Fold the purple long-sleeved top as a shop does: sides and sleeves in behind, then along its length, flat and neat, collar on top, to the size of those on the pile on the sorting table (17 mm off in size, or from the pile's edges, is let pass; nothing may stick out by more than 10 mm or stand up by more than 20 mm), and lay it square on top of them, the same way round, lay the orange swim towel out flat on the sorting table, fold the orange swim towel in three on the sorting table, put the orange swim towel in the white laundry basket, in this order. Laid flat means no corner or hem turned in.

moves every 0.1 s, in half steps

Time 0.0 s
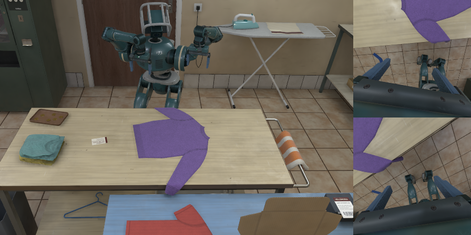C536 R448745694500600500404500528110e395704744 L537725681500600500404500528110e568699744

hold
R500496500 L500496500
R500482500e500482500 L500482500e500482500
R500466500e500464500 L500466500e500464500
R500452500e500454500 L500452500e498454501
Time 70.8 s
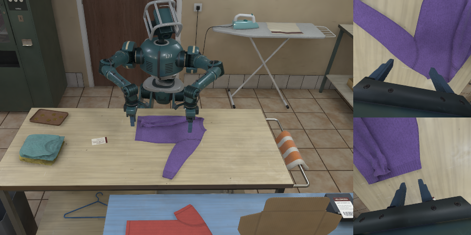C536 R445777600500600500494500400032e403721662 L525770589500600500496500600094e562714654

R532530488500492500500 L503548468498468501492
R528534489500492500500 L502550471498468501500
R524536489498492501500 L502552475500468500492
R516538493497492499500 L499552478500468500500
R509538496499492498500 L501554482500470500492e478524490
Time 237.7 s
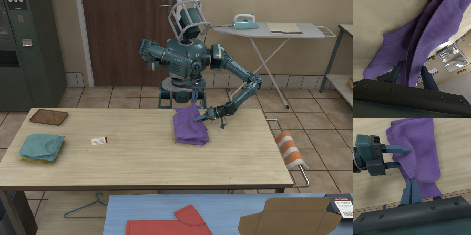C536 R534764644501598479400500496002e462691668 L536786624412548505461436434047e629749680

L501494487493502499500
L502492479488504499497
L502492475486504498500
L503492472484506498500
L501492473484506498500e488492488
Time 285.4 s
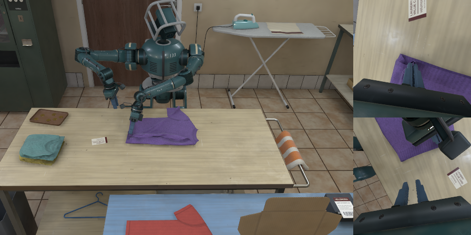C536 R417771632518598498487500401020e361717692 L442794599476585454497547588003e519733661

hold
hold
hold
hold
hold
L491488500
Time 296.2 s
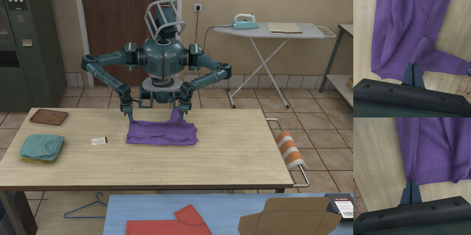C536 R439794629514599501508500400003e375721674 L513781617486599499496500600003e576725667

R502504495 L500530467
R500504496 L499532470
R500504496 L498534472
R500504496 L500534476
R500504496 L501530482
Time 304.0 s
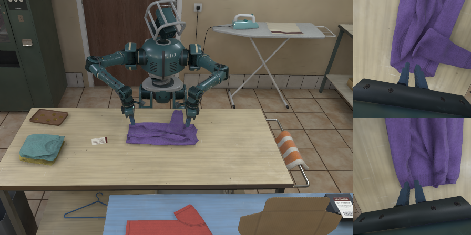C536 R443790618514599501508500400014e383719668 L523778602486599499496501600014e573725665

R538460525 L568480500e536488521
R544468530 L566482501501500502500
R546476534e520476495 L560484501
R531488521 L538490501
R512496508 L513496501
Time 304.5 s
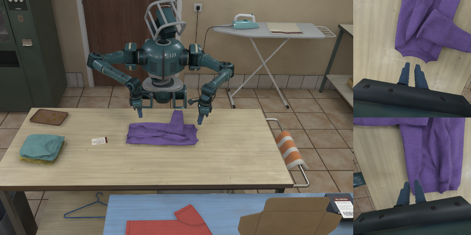C536 R454781625514599501508500400014e387714667 L540773602485599499496500600014e581724670

hold
R498500501500500500500
R503500503500500500521 L503500501
R523498516 L516496502502502504500
R545498532500502500500 L530492504501504506500
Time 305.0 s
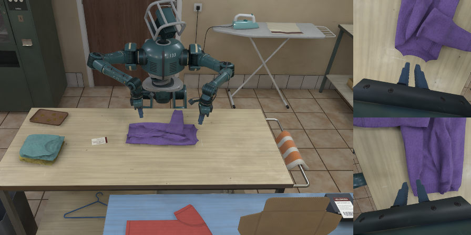C536 R455781626514599501507500400022e387714667 L541773602485599499497500600014e582724670

R558496540 L537490505499504507500
R560498541 L536490506499504507500
R558498540500502500500e540482486 L530492504501504506500
R558500542 L528494505501502506500
R557498543 L527494506501502506500
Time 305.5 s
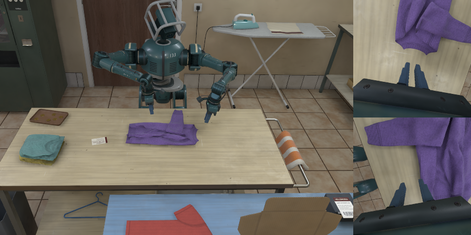C536 R472780637514599501506500400035e396710664 L550771603478598500500500600014e587725674

R557498543 L523494507501504506500
R557498543 L520494506501504506500
R557500543500502500500 L520496504501502506500
R557500543e549484491 L520496504501502506500
R555500543e552484494 L517496503499504507500
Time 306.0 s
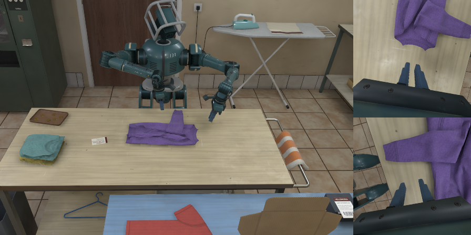C536 R485780647514599500505500400035e408707661 L555769605473596501503499600014e590726676

R555500543e552488494 L517496503e509496509
R556502545502502499500e552492494 L516498502500502504500
R553508544 L513498501501502506500
R550518543 L512502501
R546530543 L512502501500500504500
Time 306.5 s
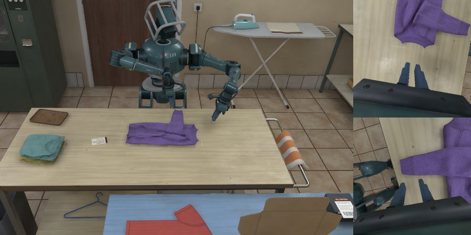C536 R501782659514599501504500400035e422705659 L560769605468595502505500600014e592726677

R542536540 L509500500500500504500
R534532531 L506500499
R523522522 L502500499
R512512512
hold
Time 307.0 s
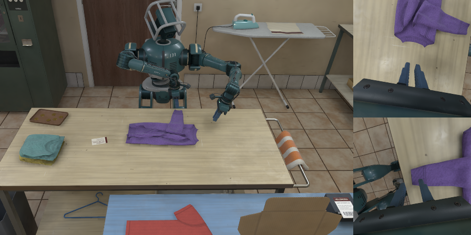C536 R509789667514599501504500400035e431708658 L561769605466594502505500600014e592726678

hold
hold
R502506499
R501514497
R503524497e511506500 L500500500501500502500
R503530497
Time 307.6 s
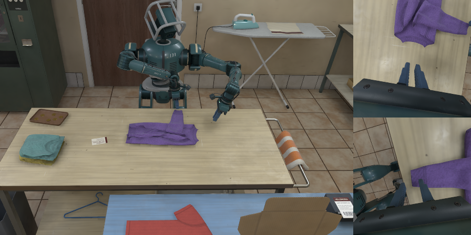C536 R509791666514599501504500400035e432709658 L561769605466594502505500600014e592726678

R504532498
R501530497
R500526500
R500518500
R500510500
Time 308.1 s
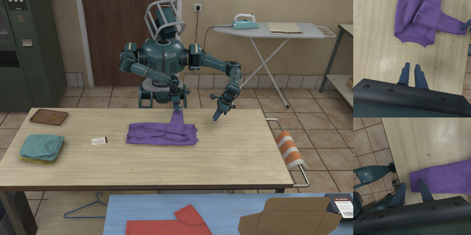C536 R509798666514599501504500400035e434712657 L561769605466594502505500600014e592726678

hold
hold
R501504497500500500492 L502500499
R499504494
R500502489500500500492
R499502487500500500492
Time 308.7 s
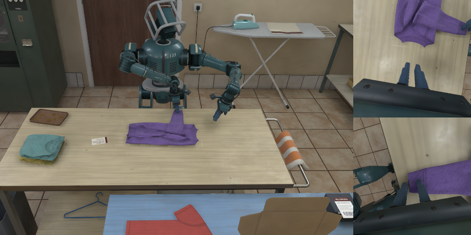C536 R510799665514599500504500400026e434713657 L561769605466594502505500600014e592726678

R501504487
R501504488501500502492
hold
R499502498502500499496
hold
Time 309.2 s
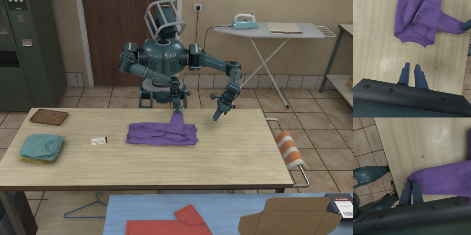C536 R510799662514599500504500400004e434713656 L561769605466594502505500600014e592726678

R500504500500500500497
hold
hold
R499488498
R498472496500498500500
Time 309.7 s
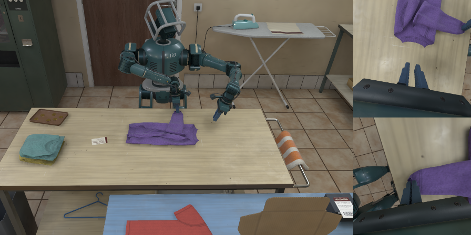C536 R510798662514599500504500400002e434713657 L561769605466594502505500600014e592726678

R499450492497496499500e488472508
R497436488496496500500e488462512
R497430484496496500500e483464512
R498430481496494500500e485470511
R496430477494488501500
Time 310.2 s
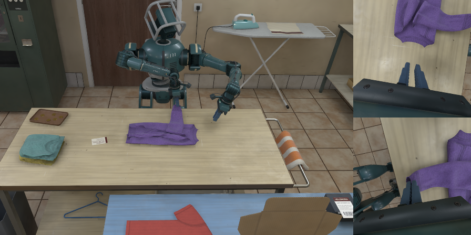C536 R509784659514599498507497400002e430705659 L561769605466594502505500600014e592726678

R495432474492482501500
R493434470490480502500
R491436467490480502500
R491438465490480502500e488478512
R490440463492480501500e490480511
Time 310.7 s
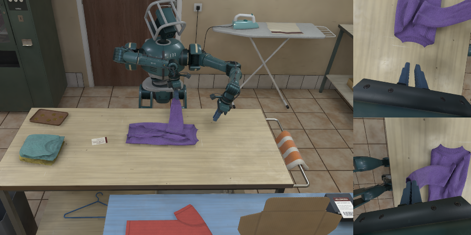C536 R507765651514599492525489404002e426700662 L561769605466594502505500600014e592726678

R489440461492480501500
R486440460490478502500
R484442459489474505500 L496498502498498496500
R481444458490472507500 L493496503499498494500
R479446459493470508500 L488494503499498494500
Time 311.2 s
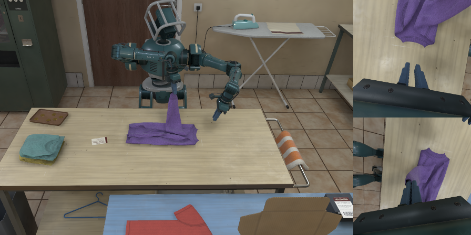C536 R504750641513598487543483412002e423697663 L561768606467594501504500600014e593726678

R475448459493470508500e493486508 L484494503500498496500
R472450458490470507500 L477490504499496494500
R469452457490470507500 L474486505501496493500
R467460460491468509500 L472486506501496493500
R464470464491468509500 L472486506499498494500
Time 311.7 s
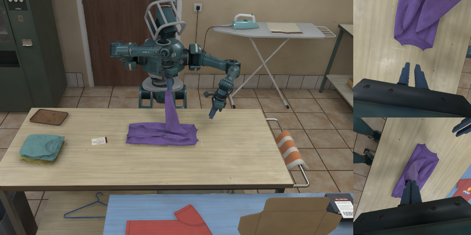C536 R496737630511598483567480428002e420695665 L555766607473596500501500600014e591723677

R460482470493468508500 L470486507499498494500
R454496477495468509500 L470486507499496494500
R450516481497468508500e461510500 L469486505502496495500
R445532485498470510500 L468484506500498496500
R443542486498472510500 L468484506500498496500
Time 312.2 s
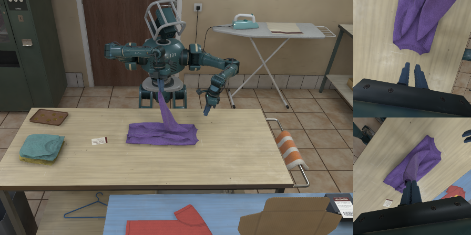C536 R484736624509598481586483452002e412697665 L548762608478598500498500600014e589721676

R444546488500472509500 L469486505500498496500
R448548491500472509500 L471490504500498496500e486484493
R450550492500474509500 L471492504500498496500
R450552492501476508500 L470494502500498496500
R452554491503478507500e464524503 L473496499
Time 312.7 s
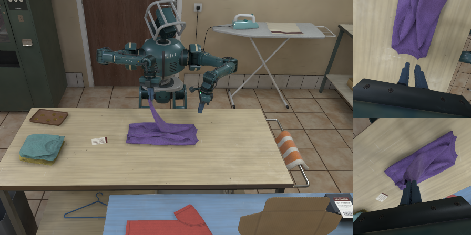C536 R469750621505598483597491476002e400705664 L539759610483598499496500600014e585718674

R455556492503480507500 L473498499501500497500
R457556493502484505500 L474500501
R458560495504486505500 L476500500499500498500
R461562496504486505500 L475500498499500498500
R465562496504486505500 L478500499501500497500
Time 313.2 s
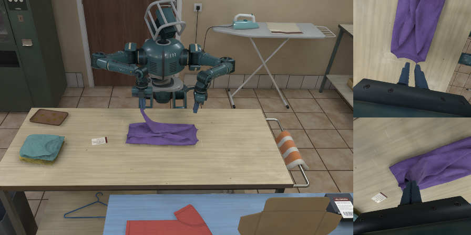C536 R458766619502599487600496491002e392713665 L532759609484599499496500600014e581717672

R467560495504486505500 L479500498501500497500
R474552496503488503500e486520502 L484500498
R484538498503492503500 L491500500
R493520499501496502500 L496500500
R497506499
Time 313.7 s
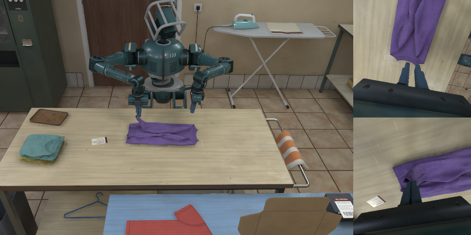C536 R452777619501599490600499500002e389718665 L529759609486599500496500600014e579716670

hold
hold
hold
R497506499
R493512499
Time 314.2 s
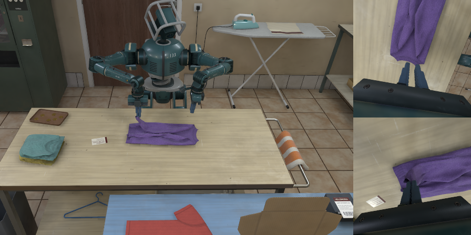C536 R451778619501599490600499500002e388718665 L528759609486599500496500600014e579717670

R487520499503498501500
R484522498
R483526497504500500500
R485528496
R485528496
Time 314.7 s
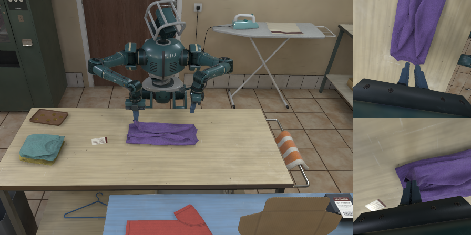C536 R447784618501600492600499501002e386722665 L528759609486599500496500600014e579717670

R485528496502500499500
R486528498
R488528497
R488530499
R490530498e495506502
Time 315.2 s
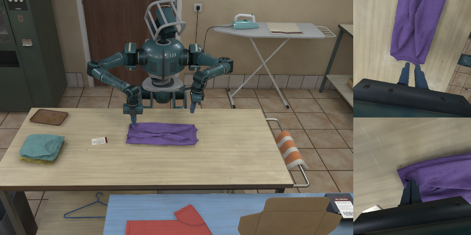C536 R444792618501600493600499501002e384726666 L528759609486599500496500600014e579717670

R492522497
R495516498
hold
R498504501
hold
hold
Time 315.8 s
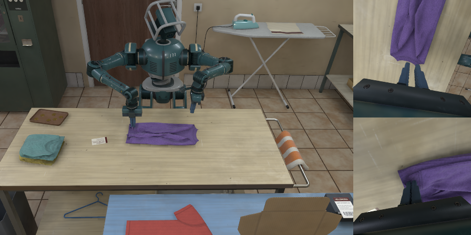C536 R443795617501600493600499501002e384726666 L528759609486599500496500600014e579716670

R500500500500500500511
hold
hold
hold
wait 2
R488500499
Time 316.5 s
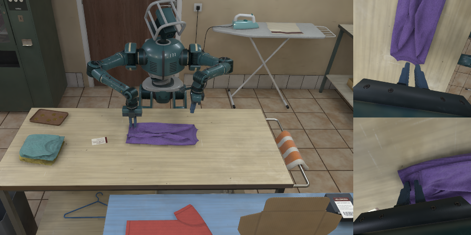C536 R443795617501600493600499501013e384726666 L528759609486599500496500600014e579716670

R475500498
R460498498 L500500500499500498500
R455490498500502500500
R468472497504508500500
R489456496508516499500
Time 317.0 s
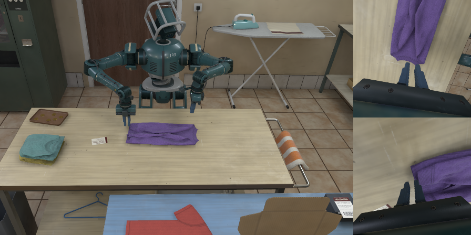C536 R434793617501600494600499498013e379726670 L528759609486599499496500600014e578716670

R501446493510520498500
R504448494510522498500
R506456493507526497500e515478493
R507464492505530498500e510480498
R510470493505534496500e511486495
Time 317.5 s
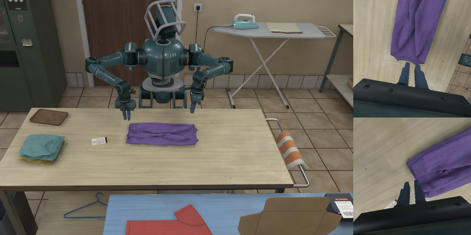C536 R435780615504600501596497473013e382721669 L529759609486599499496500600014e578716670

R515472495505534496500e513486494
R517474494505534498500
R522476495505534498500
R526478495503534497500
R529480496503532497500
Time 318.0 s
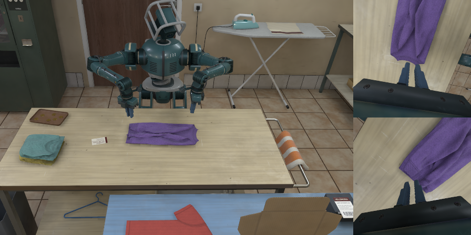C536 R441773613507600503583496444013e385718667 L528759609486599499496500600014e578716670

R533484496505532496500
R533490496505532498500
R530496498504526498500
R522498499502520499500
R511500500
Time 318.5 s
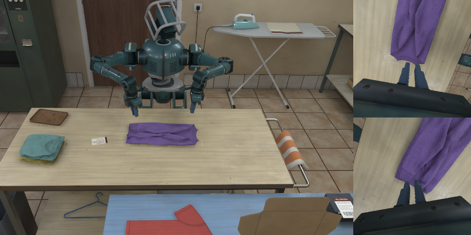C536 R448771613510599504568496427013e390717664 L529759609486599499496500600014e578716670

hold
R500500500
hold
R500500500500502500540 L498502501500500500540
R502500499499506503540 L496506500500500500540
R503502497498510505540 L492510497501500497540
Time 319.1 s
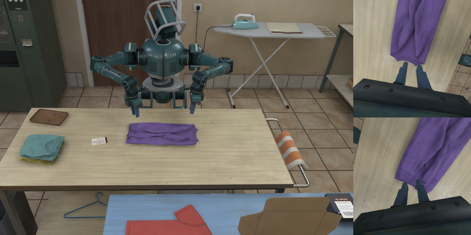C536 R448771612510599504566496425023e391717664 L528759609486599499496500600024e578717670

R505504496498516510540e514484498 L487518495500500496540
R505508496495522513534 L484526494500500496540
R506510495493524514500 L482532495500502496540
R506514493495524513500 L485534496500502496539
R505518491495524513500 L485536496499500494500e485504491
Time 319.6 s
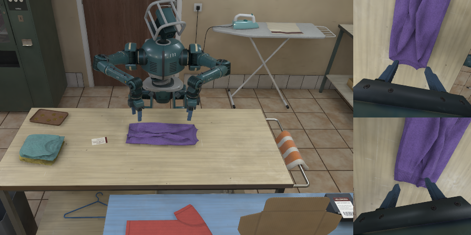C536 R450774611498600499549500413066e395714662 L524767608491600500497500600073e575719667

R505520491496526515500 L485538496499500494500
R505522491496524515500 L485538496499500494500
R503526492495524513500 L487540495500500496500
R503528492495524513500 L488544497500500496500
R503528492495524513500 L488544497499502494500
